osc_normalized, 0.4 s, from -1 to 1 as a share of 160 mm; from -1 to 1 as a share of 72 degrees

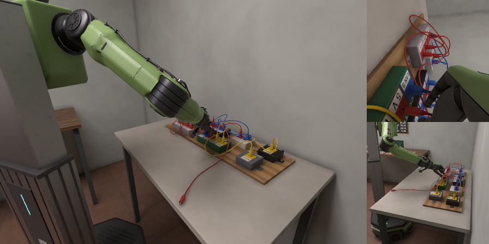R 442 -492 894, 57 -53 -63, 71 70 7, 10, tips 15 28 124, 15 64 125, 7 43 73, -10 40 66. Base. Camera -396 -652 1258, 87 33 -36, 34 -94 -2

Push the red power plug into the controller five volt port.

[0.008, 0.003, -0.016, 0.000, 0.000, -0.014, 0.92, -0.003, 0.021, 0.000, 0.000, -0.018, 0.000, 0.000, 0.000, 0.000, 0.000, 0.000, 0.000, 0.000, 0.000, 0.000]
